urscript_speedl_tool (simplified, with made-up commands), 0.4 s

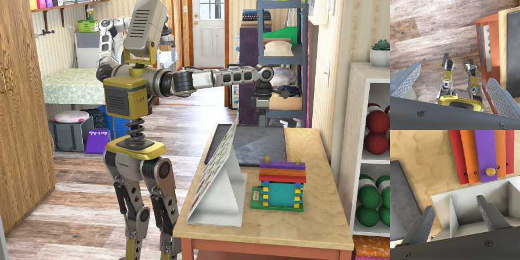R 244 536 1524, 0 100 0, -17 0 -99, 71. L -174 393 2257, 0 100 0, 82 0 -57, 110. Base. Camera 797, -1 34 94, 100 3 0

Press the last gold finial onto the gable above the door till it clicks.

right: speedl(in_tool([-0.028, -0.116, -0.031, 0.01, 0.00, 0.00]), a=5)
right: rq_move(1)
left: speedl(in_tool([0.000, 0.000, 0.000, 0.00, 0.00, 0.00]), a=5)
left: rq_move(0)
set_base([0.000, 0.000, 0.000])
